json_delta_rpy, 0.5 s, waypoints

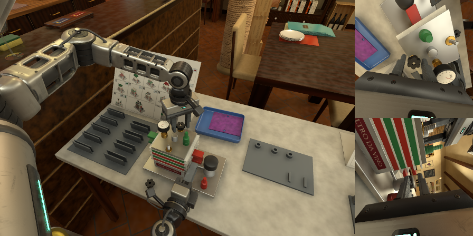R 426 80 96, 86 51 0, 1 0 100, 21. L 473 216 153, 0 0 -100, -98 20 0, 40. Base. Camera 192 -179 662, 40 59 -70, 82 -57 -1

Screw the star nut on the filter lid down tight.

{"right": {"position": {"x": 0.0, "y": 0.0, "z": -0.3}}, "left": {"position": {"x": -0.6, "y": -0.1, "z": -0.2}, "rotation": {"roll": 0.1, "pitch": 0.2, "yaw": 62.6}}}
